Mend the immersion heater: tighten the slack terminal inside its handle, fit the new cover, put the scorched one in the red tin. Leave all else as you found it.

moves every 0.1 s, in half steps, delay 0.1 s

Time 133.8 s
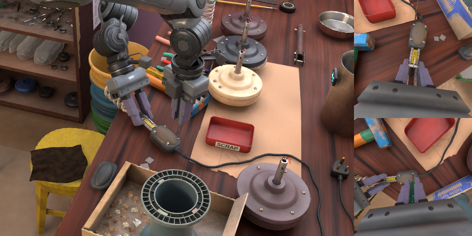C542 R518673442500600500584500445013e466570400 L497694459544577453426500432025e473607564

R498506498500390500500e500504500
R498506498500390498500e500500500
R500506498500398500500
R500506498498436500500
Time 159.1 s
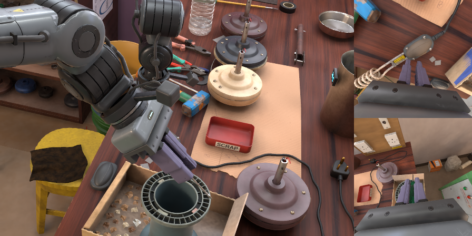C542 R517632364569571483475500403013e419561324 L501686446500600500497500400016e493587512

L502514500
L502508500
hold
L500504500500500500484
hold
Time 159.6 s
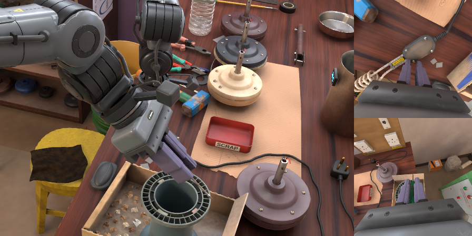C542 R517632364569571483475500403013e419561324 L501688446500600500497500400016e492589511

hold
hold
hold
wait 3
L501502496498474500500
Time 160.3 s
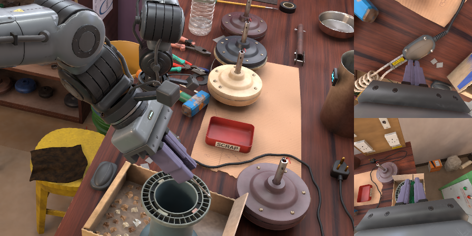C542 R517632364569571483475500403013e419561324 L501688446500600501497501400004e493589511

L501500494498448500500
L501500492500440500500
L503500492500440500500
L503498494500444500500e499504494
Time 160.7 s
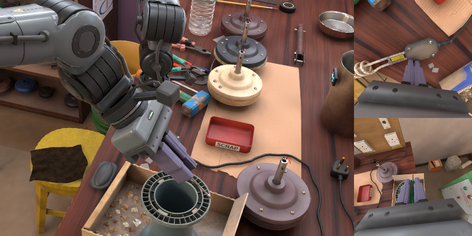C542 R517632364569571483475500403013e419561324 L501688445500600500534500406004e492592511

L503496496500450500500e501488496
L501490496500470500500
L502484498
L500482500
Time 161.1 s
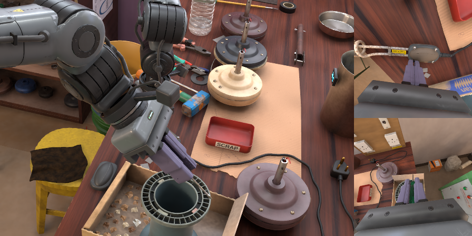C542 R517632364569571483475500403013e419561324 L502687444499600500560501420004e492591511

L500484500
hold
L500498500
hold
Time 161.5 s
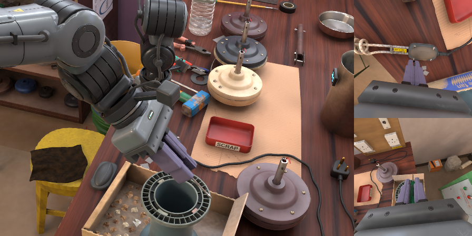C542 R517632364569571482475500403013e419561324 L502684444500600500560500420004e492589511

hold
L500478498500502498500e504470497
L496458497497506496500e506448501
L482470488493526493500e505462505
L465492478490546487500
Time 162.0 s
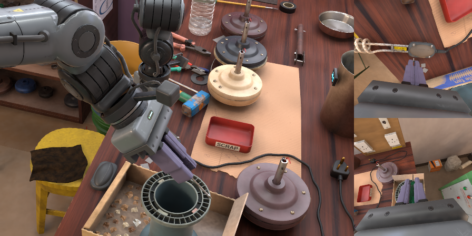C542 R517632364569571483475500403013e419561324 L501678443502600499556498417004e493582512

L451502468489560479500
L445506465488570473500
L445506463490572469500e497510490
L445506463494572467500e497504478
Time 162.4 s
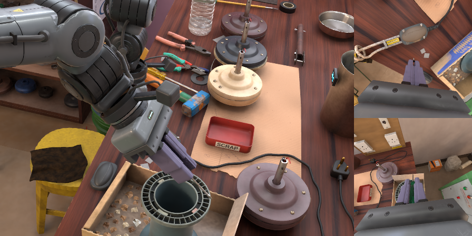C542 R517632364569571483475500403013e419561324 L490679436516598486509485402004e493582511

L443506463497570464500e495498462
L445506463499568462500
L449506466501560464500
L456506471504550467500
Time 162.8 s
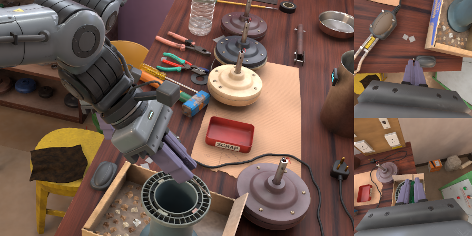C542 R517632364569571482475500403013e419561324 L479680429530592473459487410004e492581504

L471520480503536477500
L482536488502522486500
L494542497
L498536498500502498500
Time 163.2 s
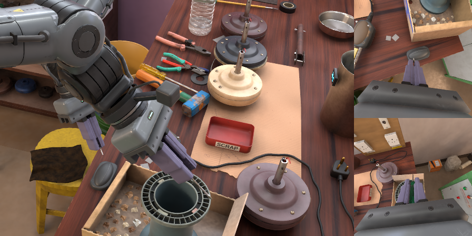C542 R517632364569571482475500403013e419561324 L472685424538586466433499425004e490584495

L500520500
hold
hold
hold
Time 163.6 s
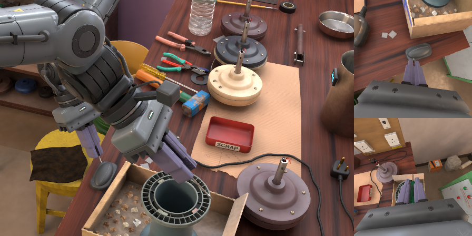C542 R517632364569571483475500403013e419561324 L472690424538586465433500426004e490587495

hold
L500506500
L500512500
L500512500
hold
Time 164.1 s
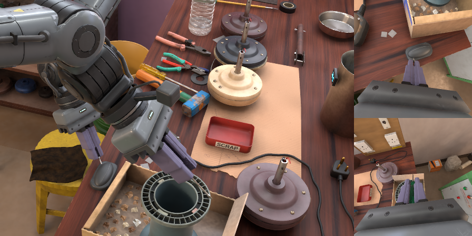C542 R517632364569571482475500403013e419561324 L472692424538586465433500426004e489589495

L500504500
L500502500502500502500e499496494
L498500502507500507500e497492492
L498500500514500514500
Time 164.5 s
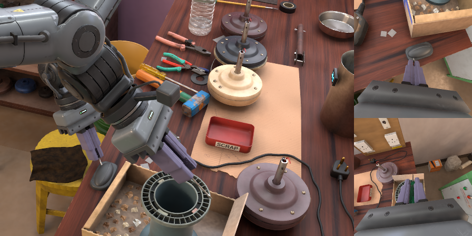C542 R517632364569571482475500403013e419562324 L472692424536587467433500426004e489588494

L500498498516500518500
L502496498517500520500
L502496500519500522500
L502496500519500522500
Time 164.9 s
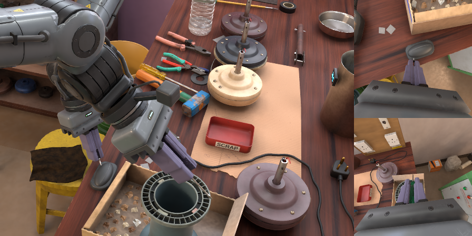C542 R517632364569571482475500403013e419561324 L472691424522595480433500426004e489586492

L502496498517500520500
L502496498516500516500
L502498498512500513500
L500500498507500509500
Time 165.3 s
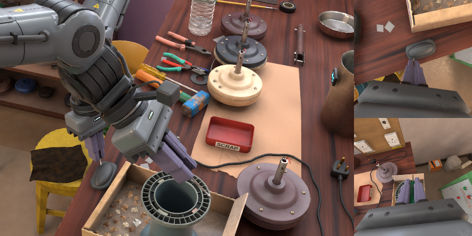C542 R517632364569571482475500403013e419561324 L472691424510599491433500426004e488585490

L500500500505500505500
hold
hold
L502502500505500505500
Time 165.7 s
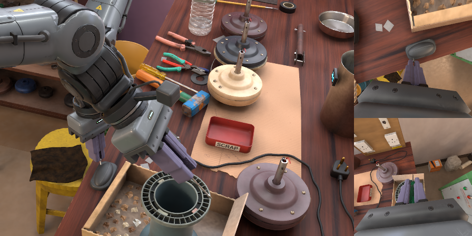C542 R517632364569571482475500403013e419561324 L472691424507599493433500426004e488585489

L502502500509500511500
L502502498509500511500
L500502498507500507500
L500502500
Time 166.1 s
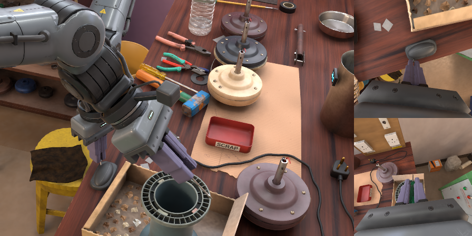C542 R517632364569571482475500403013e419561324 L472691423500600500433500426004e487586486

L500504502
L502502512
L503500522
L503500526
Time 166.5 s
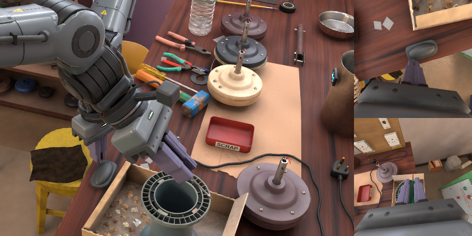C542 R517632364569571483475500403013e419561324 L473691426500600500433500426004e488586488

L502500528
L502500528
L502500528
L503500524
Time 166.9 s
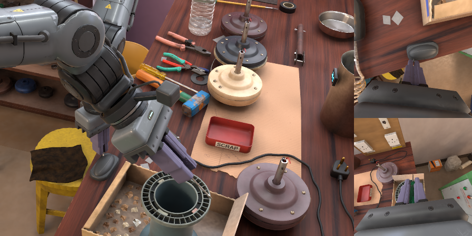C542 R517632364569571483475500403013e419561324 L473691432500600500433500426004e490585494

L502500518
L501500510
hold
hold
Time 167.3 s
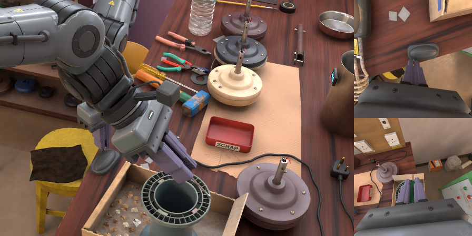C542 R517632364569571482475500403013e419561324 L473691435500600500433500426004e490585496

hold
hold
L500500500500500500510
L500500500500500500508
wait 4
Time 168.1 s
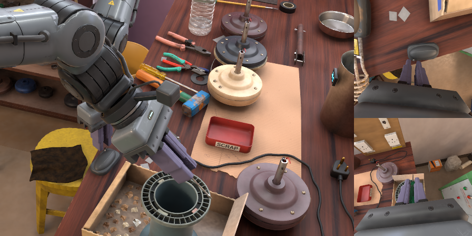C542 R517632364569571483475500403013e419561324 L473691435500600500433500426012e490585496

hold
hold
L500490500e499488496
L500470500
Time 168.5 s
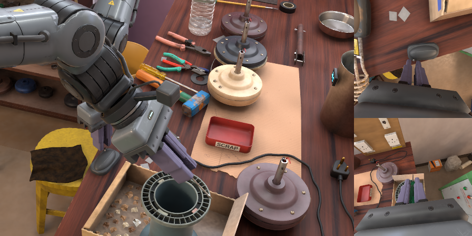C542 R517632364569571483475500403013e419561324 L473691435500600500433500426012e490584496

L506456499500494500504
L512452500500484500500
L524462501500470502500
L538482501500452500500
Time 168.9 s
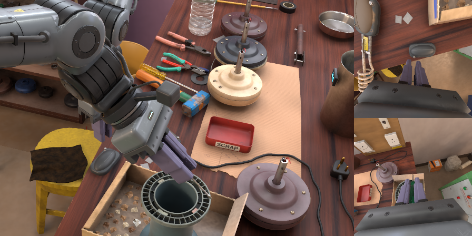C542 R517632364569571483475500403013e419561324 L475682435500600500439500420014e491579498

L548494500500436500500
L556496499500426500500
L560496498500422500500
L561498500500420500500
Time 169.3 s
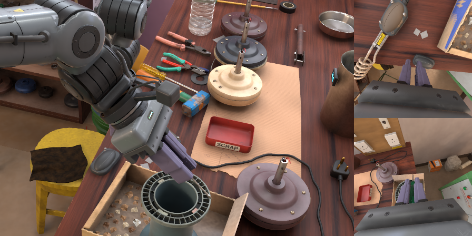C542 R517632364569571482475500403013e419561324 L485680434500600500479500402016e492581501

L561498500500420500500
L561496500500422500500e501496494
L558496498500424500500e500486488
L556494499500426500500e498484488
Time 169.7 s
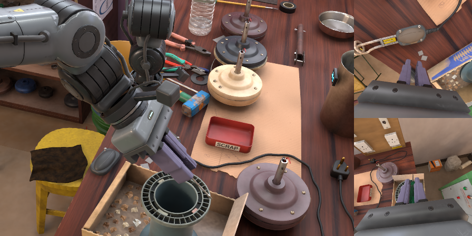C542 R517632364569571483475500403013e419562324 L500680434500600500546500411016e492582501

L548500500500436500500e498488486
L538512499500450498500
L524522499500468498500
L510530501
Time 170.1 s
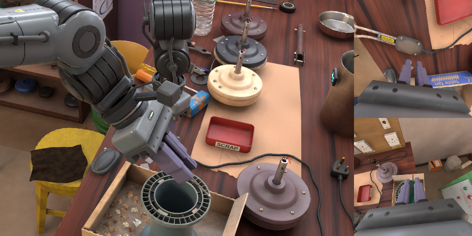C542 R517632364569571482475500403013e419561324 L510681434500600500580500440016e491583498

L502526502500498500500
L500512500
hold
hold
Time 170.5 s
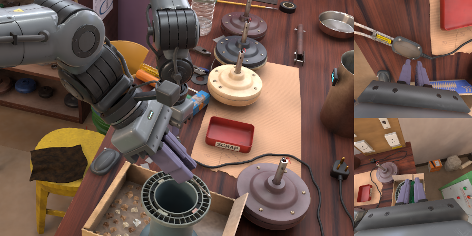C542 R517632364569571483475500403013e419561324 L511685434500600500582500442016e491585498

hold
hold
L498508500
L498516500
L498518500
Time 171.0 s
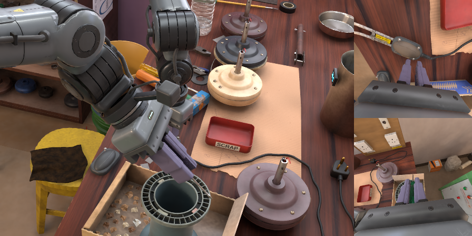C542 R517632364569571482475500403013e419561324 L511687434500600500581500442016e491586498

L500514500
hold
hold
L500500500500500500484
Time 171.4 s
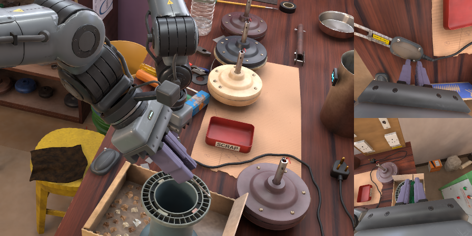C542 R517632364569571483475500403013e419561324 L511689434500600500581500442016e490587497

hold
hold
hold
hold
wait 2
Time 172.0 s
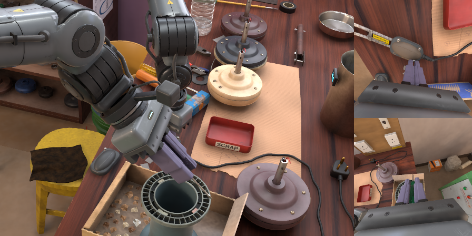C542 R517632364569571483475500403013e419561324 L511689434500600500581500442004e490587497

hold
L502500500500474500500
L504500497500448500500
L506500497500440500500
L506498497500442500500
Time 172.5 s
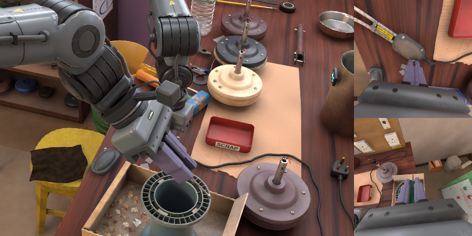C542 R517632364569571482475500403013e419561324 L511689434500600500595500470004e490590497

L506498499500444500500
L504496499500452500500
L502490500500472500500
L502484500500490500500
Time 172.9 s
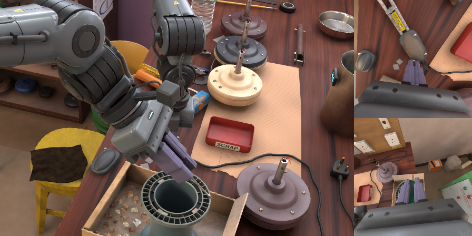C542 R517632364569571483475500403013e419561324 L512687434500600500600500504004e490592498

L502482500
L500486500
L500492500
hold
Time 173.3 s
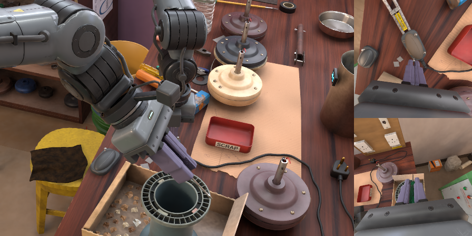C542 R517632364569571483475500403013e419561324 L512684433500600500600500505004e490591499

hold
L498478500500502500500e504474501
L494458499500508498500e507460507
L481468494499528492500e506470513
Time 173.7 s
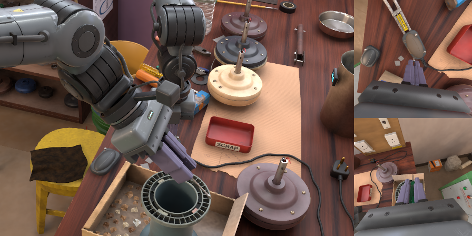C542 R517632364569571483475500403013e419561324 L512679433501600499600499502004e491586499

L461492491496550488500e506482515
L446502487496566484500
L442504487497576480500
L442504487499578478500
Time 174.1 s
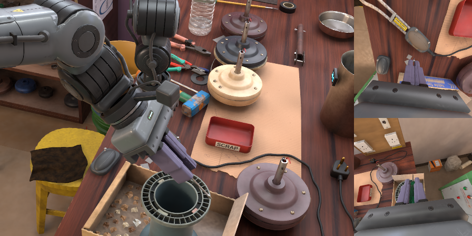C542 R517632364569571483475500403013e419562324 L501679431512599494589487456004e492582503

L440504486503578477500
L440504486507576475500e497478476
L439504484509576473500e495476464
L442504485511574472500e490478457
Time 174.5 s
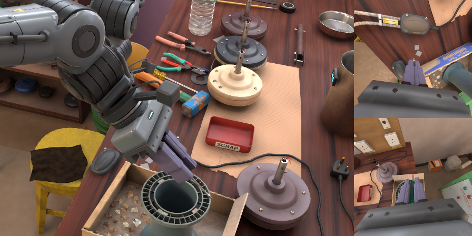C542 R517632364569571482475500403013e419561324 L489679428524596488551477417004e492579500

L440504488513574472500
L440504486516574470500
L442504485518570467500
L446504487518562469500
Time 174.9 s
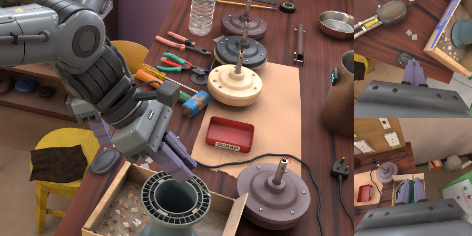C542 R517632364569571482475500403013e419561324 L476681425536591481492482402004e488575489

L452506490519554473500e472506437
L467520492514540480500e479532464
L481536496509524489500e492552489
L492540499503510494500e499564506
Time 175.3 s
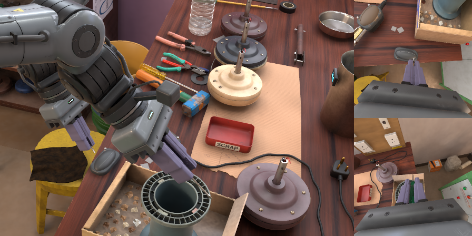C542 R517632364569571482475500403013e419562324 L466685423545586476454499411004e482581476

L498534500502502498500e502556514
L500522500e502534512
hold
hold
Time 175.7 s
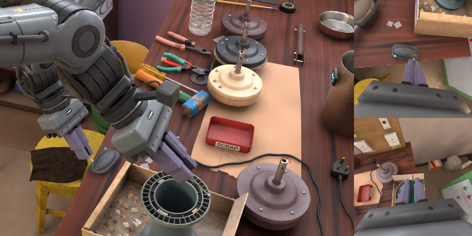C542 R517632364569571483475500403013e419561324 L466690423545586476453500412004e483589478

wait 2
L500506500
L502512500
L500510500
L500504500
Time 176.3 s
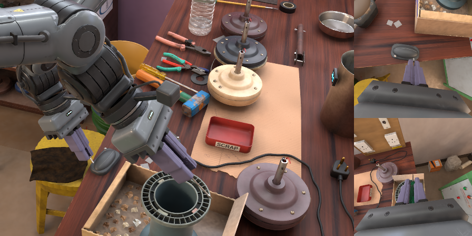C542 R517632364569571482475500403013e419561324 L466691423546586476453500412004e483589478

L500502500
L500502500500500502500
L500500500503500510500
L500498500508500517500
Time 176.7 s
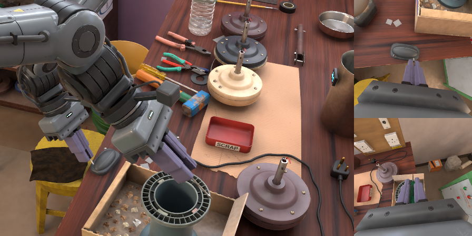C542 R517632364569571483475500403013e419561324 L466692423544587477453500412004e483589480

L500496500511500521500
L500496500513500524500
L502496500513500524500
L502496500511500525500
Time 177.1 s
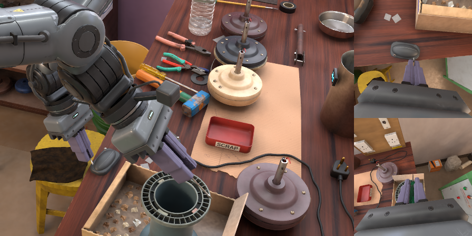C542 R517632364569571483475500403013e419561324 L466692423531594484453500412004e485588483

L502498500511500523500
L502498498511500521500
L500498498508500517500
L502500498506500511500
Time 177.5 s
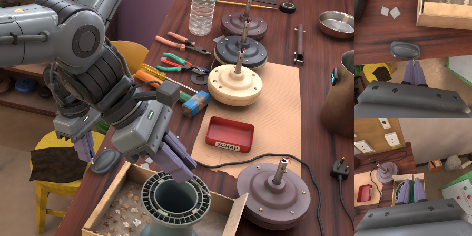C542 R517632364569571482475500403013e419561324 L467691423513599493453500412004e486587486

hold
L500500500
hold
hold
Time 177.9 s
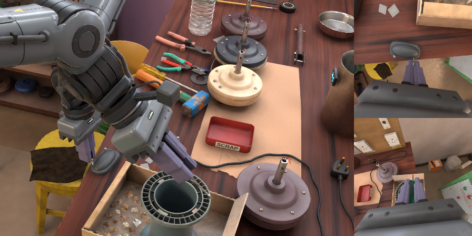C542 R517632364569571482475500403013e419561324 L467691423509599495453500412004e486587486

L502502500505500507500
L502502500508500513500
L502500500506500513500
L502502500505500509500
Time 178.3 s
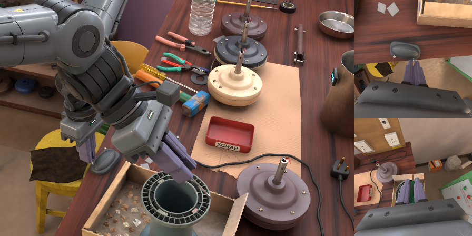C542 R517632364569571482475500403013e419561324 L467691423503600498453500412004e486588485

hold
L500502498
hold
L500502500500500500510
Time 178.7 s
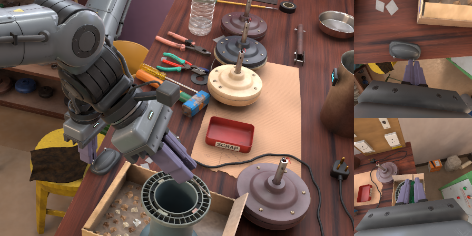C542 R517632364569571482475500403013e419561324 L467692423500600500453500412004e486588485

L500500500500500500508
hold
hold
hold
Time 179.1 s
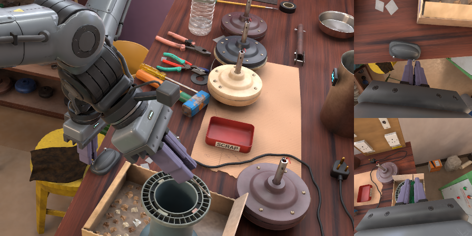C542 R517632364569571483475500403013e419561324 L467692423500600500453500412012e486588485

hold
L500498500
L500480500
L502460500500502500504
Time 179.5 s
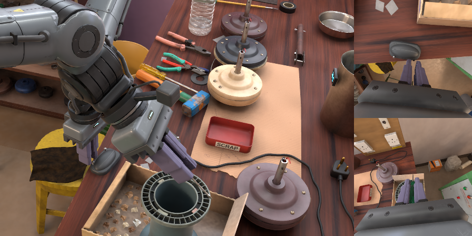C542 R517632364569571483475500403013e419561324 L467691423500600500453500412012e486587485

L511452507500510500500
L520456516500522500500e511456521
L538474527500540500500
L553490537500558500500
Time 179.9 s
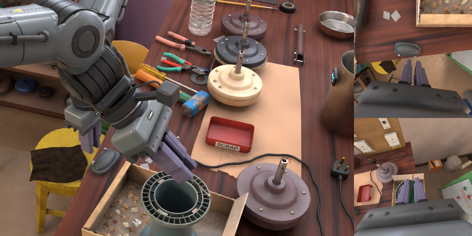C542 R517632364569571483475500403013e419561324 L470682424500600500446500416012e488581488

L563496546500570502500
L569496550500578500500
L571496549500580500500
L571496549500580500500
